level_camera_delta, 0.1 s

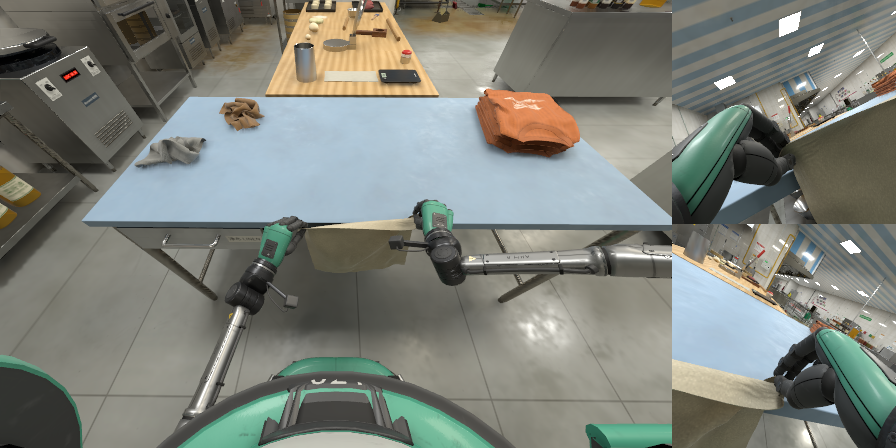R 228 492 395, 0 81 58, 24 -57 79, 0, tips 16 46 122, 21 57 125, 4 55 125, -13 51 122, -28 53 109. L -91 496 356, 41 51 76, -12 85 -51, 0, tips 17 -43 123, 21 -55 125, 4 -50 126, -13 -47 122, -28 -50 109. Base. Head 0 48. Camera 1324, 0 80 60, 100 0 0

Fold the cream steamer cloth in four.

R500500500t501509496i499491497m500496498r500500500l500500500 L500500500t501487495i500506498m500505498r500500500l500500500 B500500500
